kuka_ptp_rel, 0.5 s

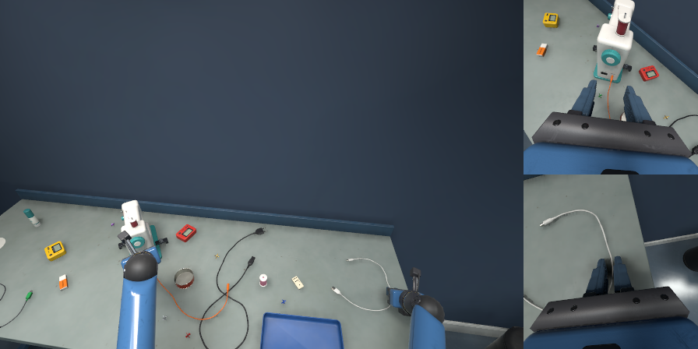R joints 30 16 64 22 -45 145, 606 -451 19, 64 -6 -76, -10 -99 0, 16. L joints 13 8 101 -18 -62 -158, 611 405 192, 63 43 -64, 56 -83 0, 50. Torso joints 776. Base. Camera 117 3 896, 80 2 -60, 3 -100 0

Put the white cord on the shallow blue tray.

R: PTP_REL {A1 -0.01, A2 -0.05, A3 0.15, A4 -0.05, A5 -0.08, A6 0.08}
R: GRIP(10.1)
